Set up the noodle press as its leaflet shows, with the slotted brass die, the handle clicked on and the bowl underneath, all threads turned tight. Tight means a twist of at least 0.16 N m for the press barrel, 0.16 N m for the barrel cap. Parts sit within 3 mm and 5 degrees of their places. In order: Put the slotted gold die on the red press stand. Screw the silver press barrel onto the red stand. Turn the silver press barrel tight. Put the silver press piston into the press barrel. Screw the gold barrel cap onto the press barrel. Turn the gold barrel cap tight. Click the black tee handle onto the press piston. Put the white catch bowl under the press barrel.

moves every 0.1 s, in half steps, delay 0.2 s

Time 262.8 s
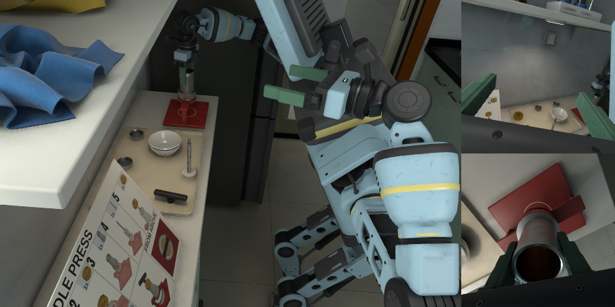C538 R474665569499600500551500586052e543625602 L529580408413508549550506587110e582628325

R504502498499602498500
R503502497499602498500
R503502497499604498500
R503502497499604498500e502492499
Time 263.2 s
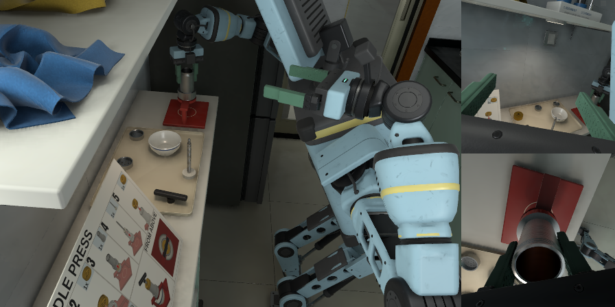C538 R475666569500600500597500525052e544624602 L529580408413508549550506587110e582628325

R501502497500602500500
R501502497500596500500
R501500497500560500500
hold
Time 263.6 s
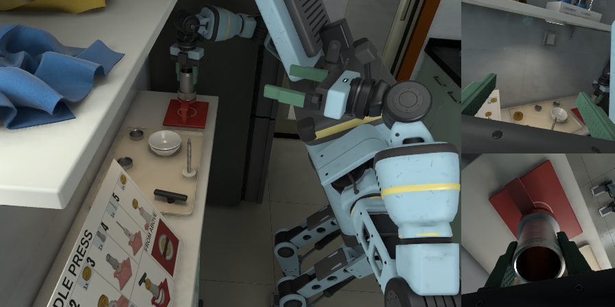C538 R475666569500600500587500450052e544623602 L529580408413508549550506587110e583628325

R499500498500502500500
hold
R500498500
hold
hold
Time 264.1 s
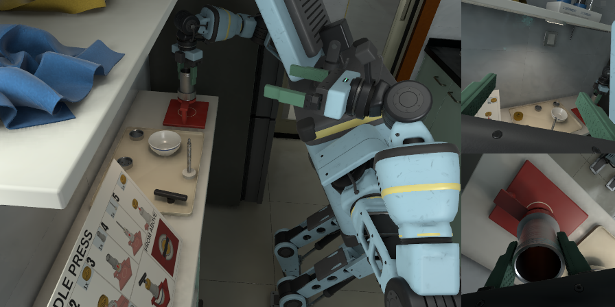C538 R475666569500600500576500435052e544623602 L529580408413508549550506587110e583628325

hold
R500500500500500500515
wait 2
R500500500
R500500500500496500500
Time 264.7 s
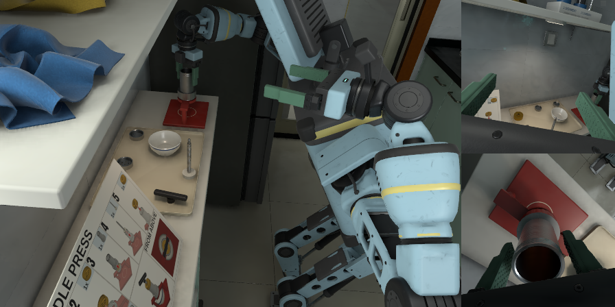C538 R475666569500600500576500435067e544623602 L529580408413508549550506587110e583628325

R499502498500462500500
R499502498500420500500
R499502498499396498500
R500502500499390498500
R500502500500388500500e500500500
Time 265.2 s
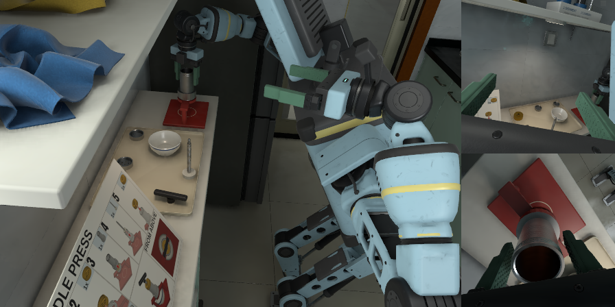C538 R475666569500600500595500470067e543624602 L529580408413508549550506587110e583628325

R500500500498388501500
R502498499498390501500
R500500500500390500500
R500502500500390500500e503500501
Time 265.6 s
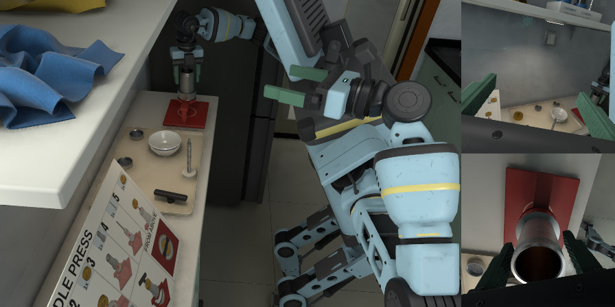C538 R475666569500600500586500551067e543625602 L529580408413508549550506587110e583628325

R500500500500390500500
R500498500500388500500
R500500500500388500500
R500502500500390500500
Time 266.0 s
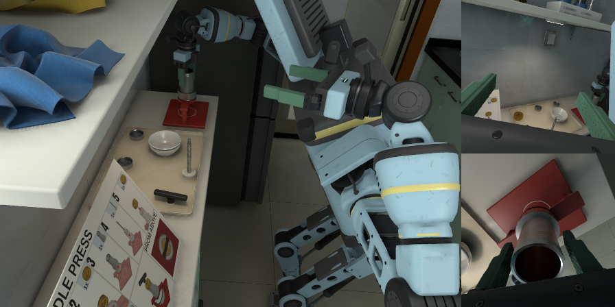C538 R475666569500600500520500598067e543625602 L529580408413508549550506587110e583628325

R500500500500390500500e500500500
R500500500499390498500
R500500500497390499500
R500502500498388501500
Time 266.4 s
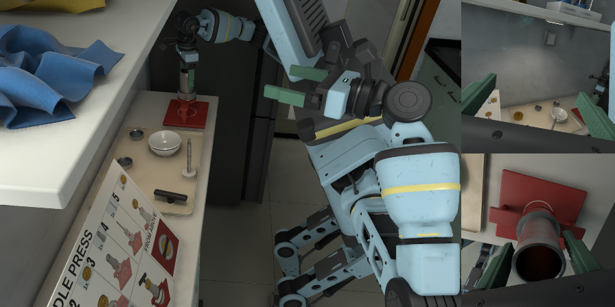C538 R475666569500600500441500581067e543626602 L529580408413507549550506587110e583628325

R500500500500388500500e503500501
R500500500500390500500
R500498500500390500500
R500500500500390500500
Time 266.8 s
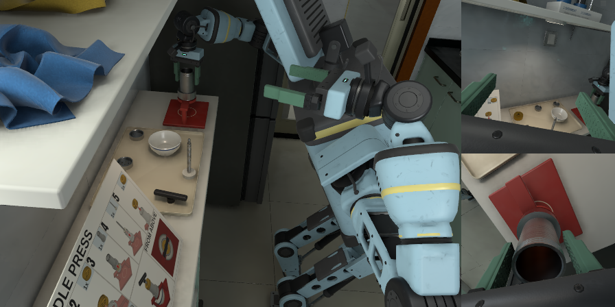C538 R475666569500600500400500510067e543627602 L529580408413508549550506587110e583628325

R500500500500390500500e500500500
R500500500499390498500
R500500500499388498500
R500502500500388500500
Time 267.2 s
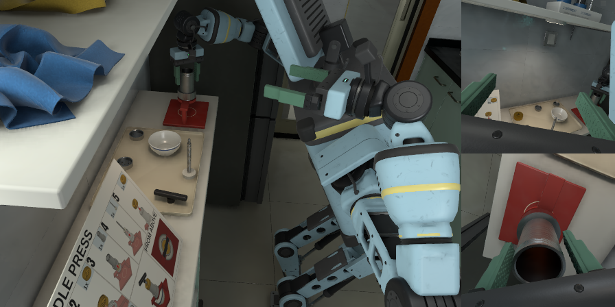C538 R475666569500600500426500433067e543627602 L529580408413507549550506587110e582628325

R500500500500392500500e502498499
R500500500500428500500
R500498500500472500500
R500500500500494500500
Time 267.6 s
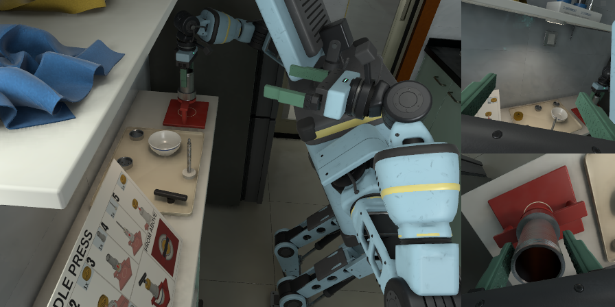C538 R475666569500600500496500400067e543628602 L529580408413507549550506587110e582628325

hold
hold
R500500500500500500474
hold
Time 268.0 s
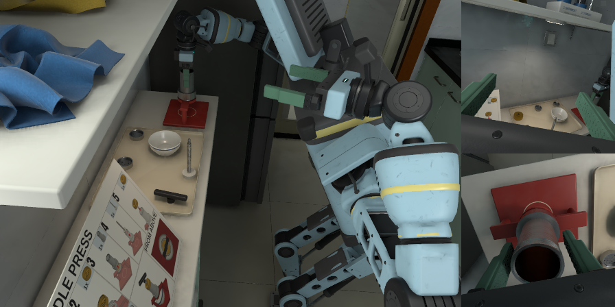C538 R475666569500600500502500400067e543628602 L529580408413508549550506587110e582628325

hold
hold
hold
hold
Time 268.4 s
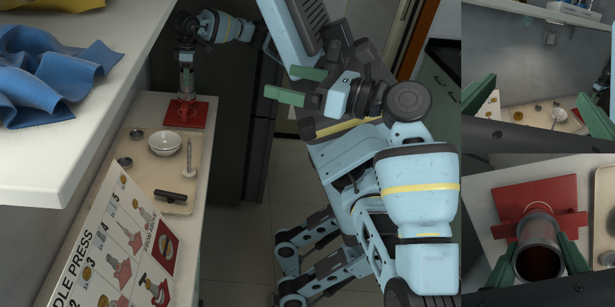C538 R475666569500600500502500400051e543628602 L529580408413508549550506587110e582628325

R500502500500518500500
R500502500500560500500
R500502500500596500500
R500502500500610500500
R500502500500612500500e502494499
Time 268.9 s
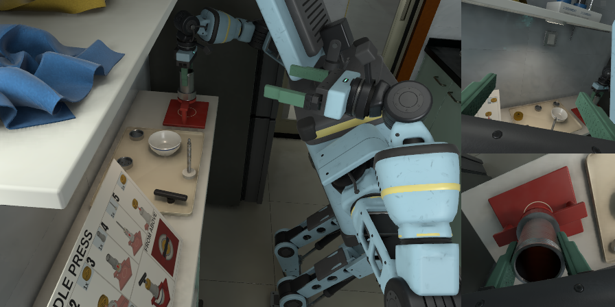C538 R475666569500600500462500407051e543628602 L529580408413508549550506587110e582628325

R500502500500610500500
R500502500500610500500
R500502500502612499500
R501500502502612499500e502494499 Le501500502
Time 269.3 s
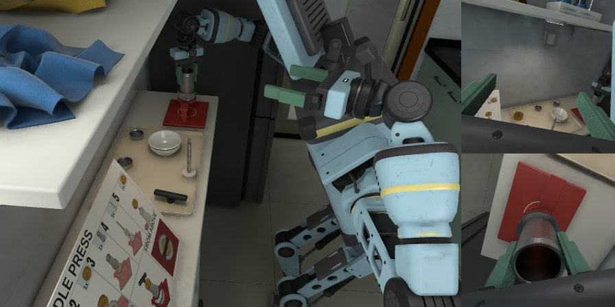C538 R475666569500600500406500466051e543627602 L529580408413508549550506587110e582628325

R501500502502610499500
R501500502502610499500
R503500501502612499500
R503500501502612499500e502492499
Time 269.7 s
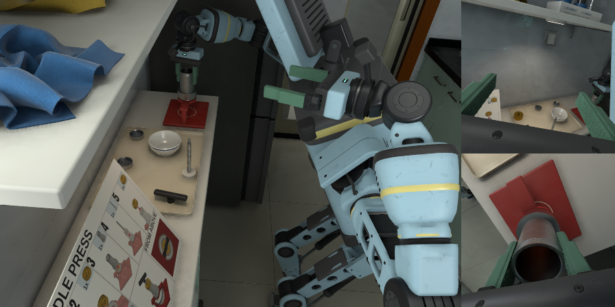C538 R475666569500600499412500547051e543627602 L529580408413508549550506587110e582628325

R503500501502610499500
R503500501502610499500
R503500501502612499500
R503500501501612497500e502492499
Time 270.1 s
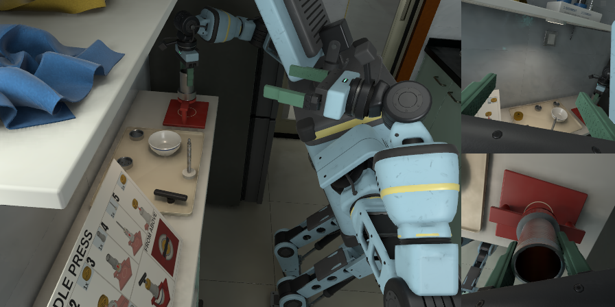C538 R474666569499600500476500597051e543626602 L529580408413508549550506587110e582628325

R503500501501610497500
R502500499501610497500
R502500499501612497500
R502500499502612499500e504492500
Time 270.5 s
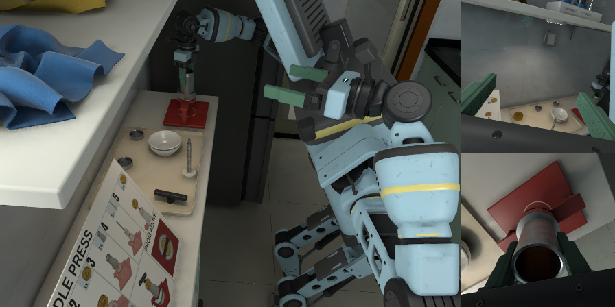C538 R475666569499600500556501583051e543625602 L529580408413508549550506587110e582628325

R502500499502610499500
R502500499500610500500
R502500499500610500500
R502500499500612500500
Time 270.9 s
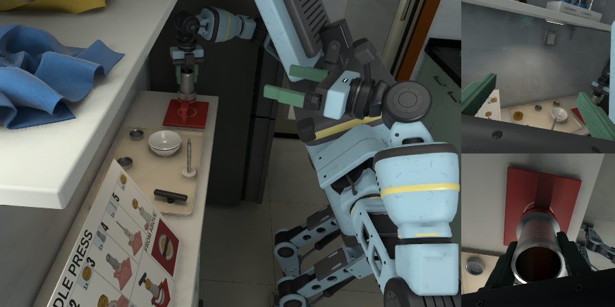C538 R475666569499600500599501514051e544624602 L529580408413508549550506587110e582628325

R502500499500612500500e502490499
R502500499500594500500
R502500499499550498500
hold
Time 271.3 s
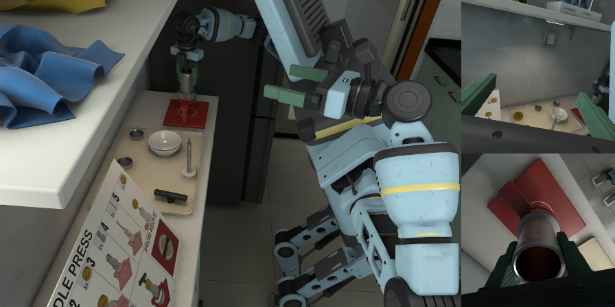C538 R475666569500600500580500440051e544623602 L529580408413508549550506587110e582628325

R502500499499502498500
hold
hold
R502500499499500498515
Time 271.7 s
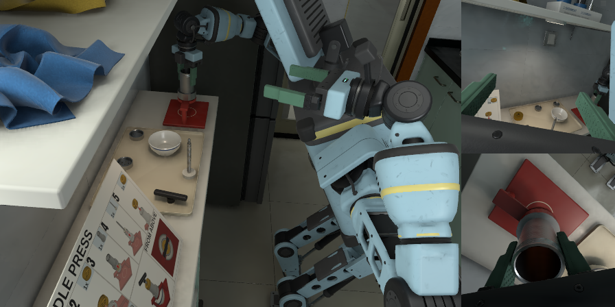C538 R475666569500600500575500434051e544623602 L529580408413508549550506587110e582628325

hold
R500500500500498500500
hold
R500500500500484500500
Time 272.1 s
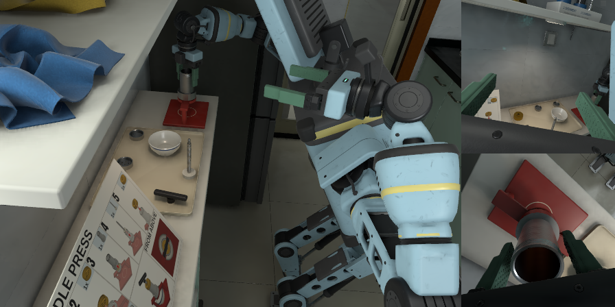C538 R475666569500600500576500435066e544623602 L529580408413508549550506587110e582628325

R500500500500442500500
R500500500500406500500
R500500500499394498500
R500500500499392498500e497502499
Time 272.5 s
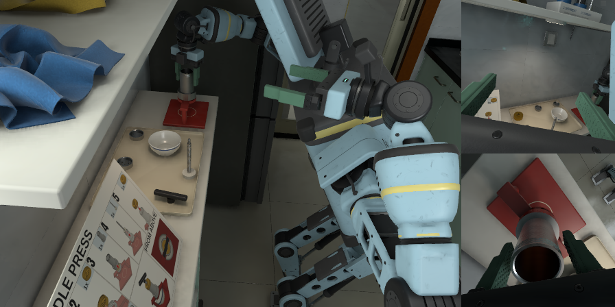C538 R475666569500600500595500469066e544624602 L529580408413508549550506587110e582628325

R500500500500392500500
R499500498500392500500
R500502500500392500500
R498500501498392501500e505498502
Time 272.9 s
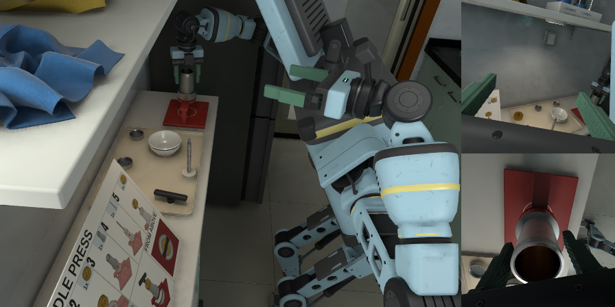C538 R475666569500600500588500547066e543625602 L529580408413508549550506587110e582628325

R500500500498392501500
R500498500500392500500
R500500500500392500500
R500500500500394500500
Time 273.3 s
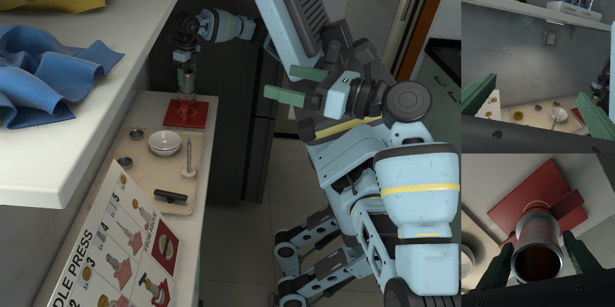C538 R475666569500600500526500597066e543625602 L529580408413507549550506587110e582628325

R500500500500394500500e500500500
R500500500500392500500
R500500500500392500500
R500502500499392498500
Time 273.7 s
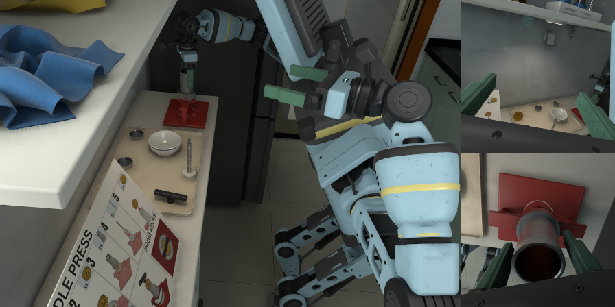C538 R475666569500600500448500586066e543626602 L529580408413507549550506587110e582628325

R500500500497392499500
R500500500498392501500e503500501
R500500500500392500500
R500498500500392500500
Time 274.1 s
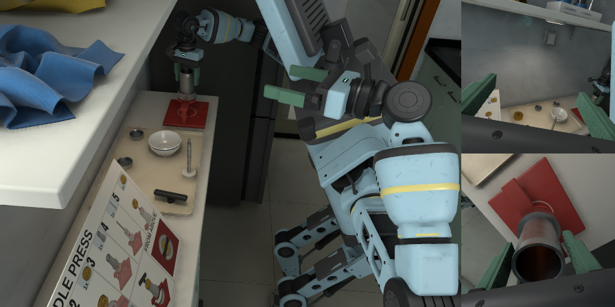C538 R475666569500600500402500521066e543627602 L529580408413508549550506587110e582628325

R500500500500392500500
R500502500500410500500e499496498
R500500500500450500500
hold
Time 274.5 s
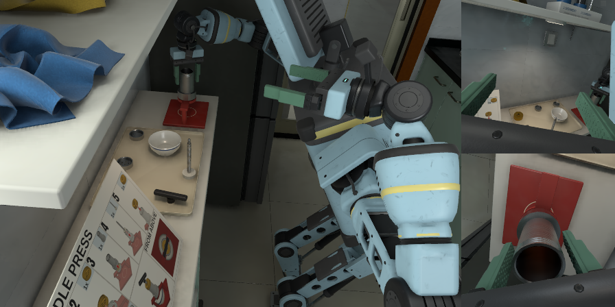C538 R475667569500600500415500447066e543627602 L529580408413508549550506587110e582628325

hold
R500502500500502500474
hold
R500500500
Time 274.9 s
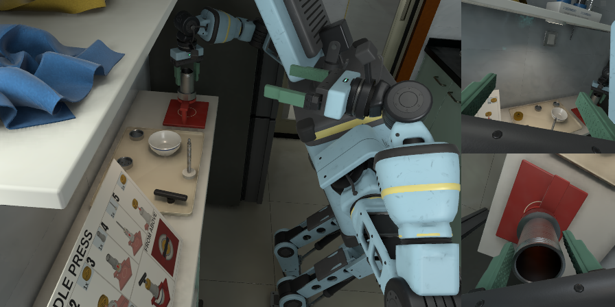C538 R475666569500600500419500442061e543627602 L529580408413507549550506587110e582628325

hold
R500500500500502500500
R500500500500536500500
R500500500500578500500
R501500502500598500500
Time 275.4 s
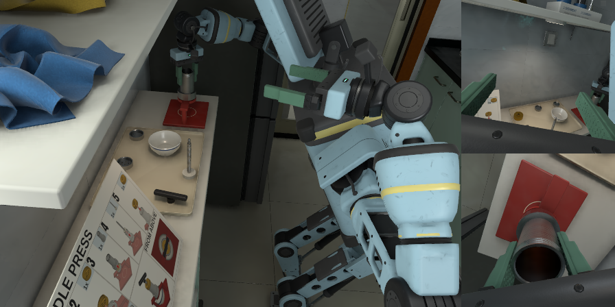C538 R475666569500600500416500445052e543627602 L529580408413508549550506587110e582628325

R501500502500604500500
R501500502500606500500
R501500502500604500500e502490499
R503500501500604500500
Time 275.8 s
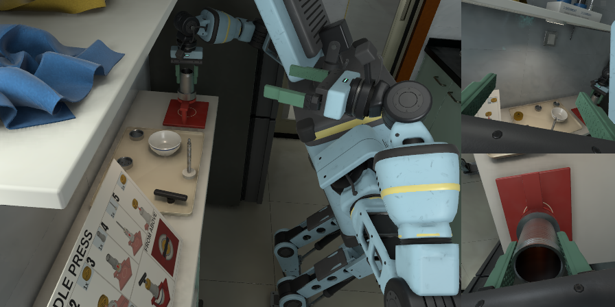C538 R475666569500600500401500516052e543628602 L529580408413508549550506587110e582628325

R503500501500604500500
R503500501500604500500
R503500501500606500500
R503500501502606499500e503496501
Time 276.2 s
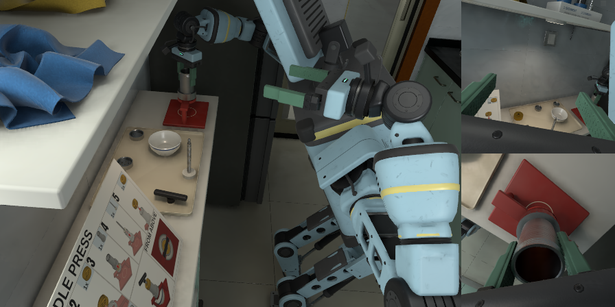C538 R475667569500600500441500581052e543626602 L529580408413508549550506587110e582628325

R503500501502604499500
R503500501502604499500
R503500501502604499500e502492499
R502500499502604499500
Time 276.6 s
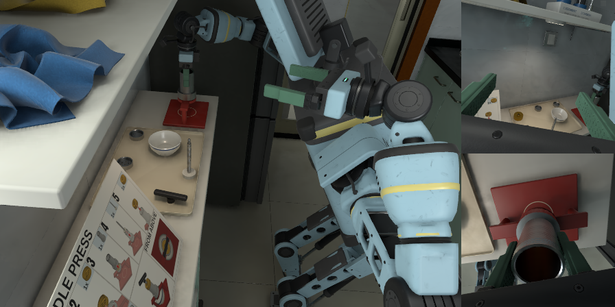C538 R474667569500600500516501599052e543626602 L529580408413508549550506587110e582628325

R502500499502604499500
R502498499502604499500
R502498499502606499500
R502498499502606499500e502492499
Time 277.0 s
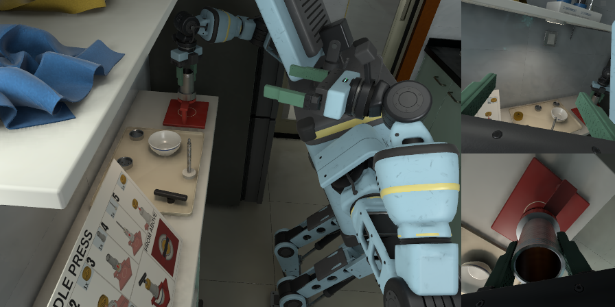C538 R475667569499600500581501558052e544625602 L529580409413508549550506587110e582628325

R502498499502602499500
R502498499501568497500
R502498499501526497500
hold
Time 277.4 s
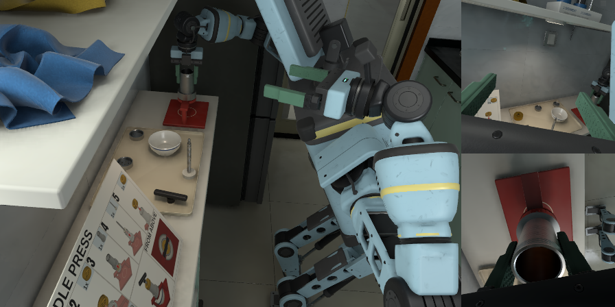C538 R475667569499600500599501487052e544624602 L529580409413508549550506587110e582628325

hold
R502498499501500497514
hold
hold
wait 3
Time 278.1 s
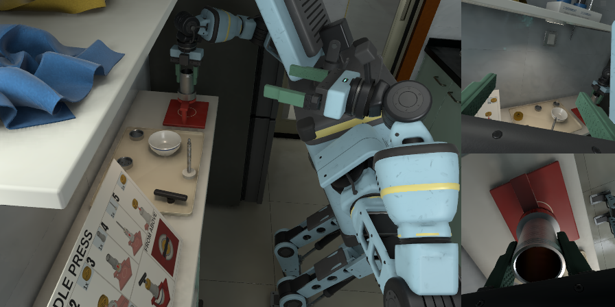C538 R475667569499600500598501482052e544624602 L529580409413508549550506587110e582628325

hold
R500502500500500500500
R500502500500484500500
R500500500500444500500
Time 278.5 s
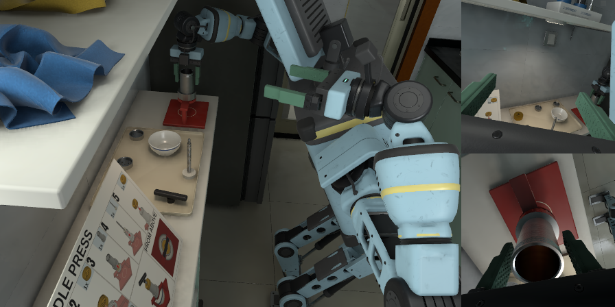C538 R475666569500600500598500482066e544624602 L529580408413508549550506587110e582628325

R500500500500410500500
R500500500500398500500e500500500
R500500500500396500500
R500500500500394500500
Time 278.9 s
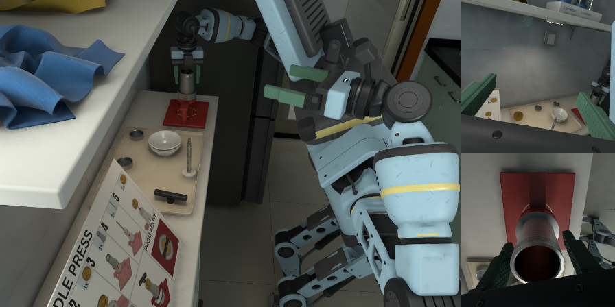C538 R475667569500600500593500538066e544625602 L529580408413508549550506587110e582628325

R500500500500394500500
R498500501500396500500e500500500
R500500500499396498500
R500500500499396498500
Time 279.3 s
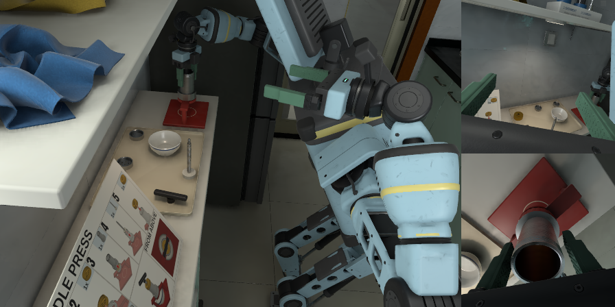C538 R475667569500600500538500592066e543626602 L529580408413507549550506587110e582628325

R500502500498396501500
R500500500498396501500e503500501
R500500500500396500500
R500498500500394500500
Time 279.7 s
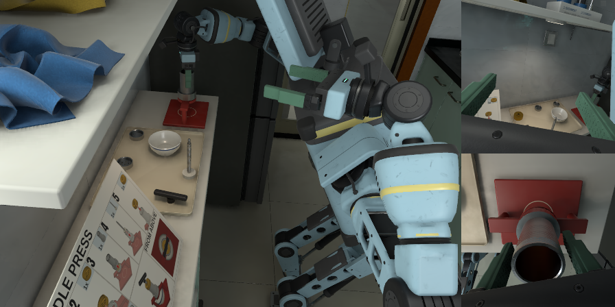C538 R475667569500600500462500592066e543626602 L529581408413508549550506587110e582628325

R500498500500394500500
R500500500500396500500
R500502500500396500500e500500500
R500500500499396498500
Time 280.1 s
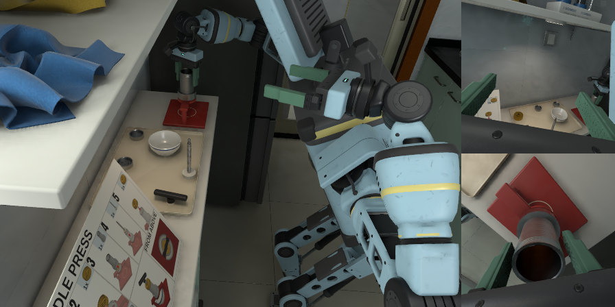C538 R475666569500600500407500537066e543627602 L529580408413507549550506587110e582628325

R500498500499396498500
R500502500500396500500
R500500500498412501500e503500501
R500500500500452500500
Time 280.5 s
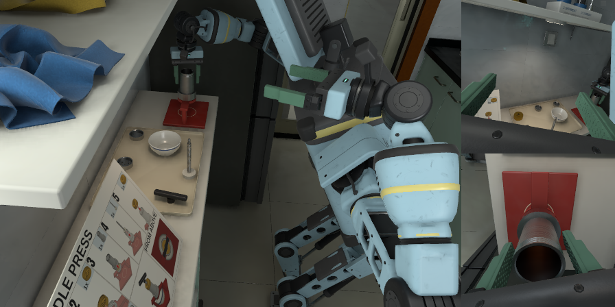C538 R475667569500600500408500461066e543628602 L529580408413508549550506587110e582628325

R500500500500486500500
hold
hold
R500500500500500500474
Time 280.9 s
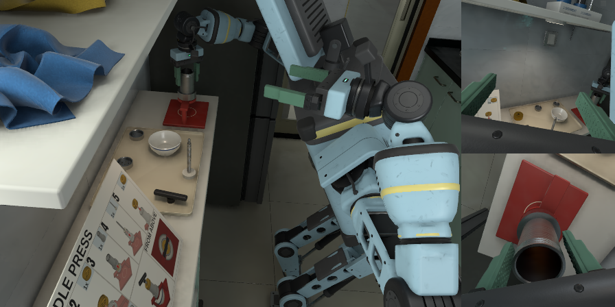C538 R475667569500600500419500442066e543628602 L529580408413508549550506587110e582628325

hold
hold
hold
R501500502500504500500
R501500502500536500500
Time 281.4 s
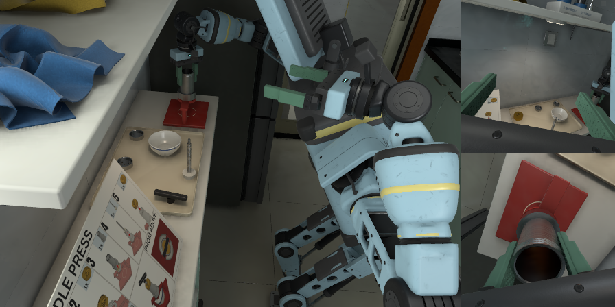C538 R475667569500600500419500442052e543628602 L529580408413508549550506587110e582628325

R500500500500580500500
R500500500500602500500
R501500502500606500500e502494499
R501500502502608499500
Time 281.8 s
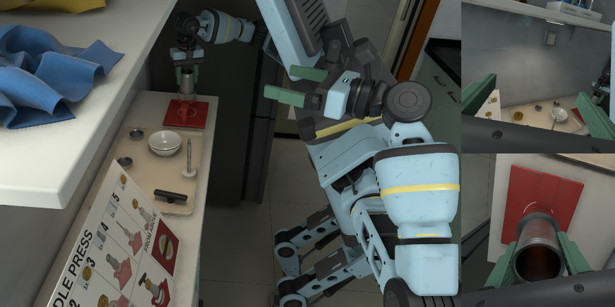C538 R475667569500600500403500478052e543628602 L529580408413508549550506587110e582628325

R501500502502608499500
R503500501502608499500
R503500501502608499500e502490499
R503500501502606499500
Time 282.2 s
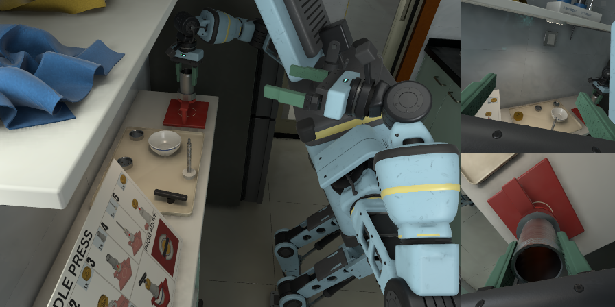C538 R475667569500600500416500555052e543627602 L529580408413507549550506587110e582628325

R503500501502606499500
R503500501502608499500
R503500501502608499500
R503500501502608499500e502492499
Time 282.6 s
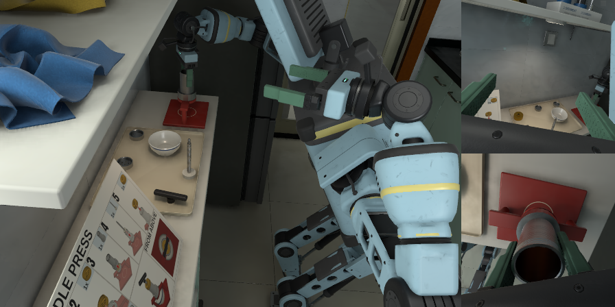C538 R474667569499600500482500598052e543626602 L529580408413508549550506587110e582628325

R502500499502608499500
R502500499501606497500
R502500499501606497500
R504498498501608497500e502492499
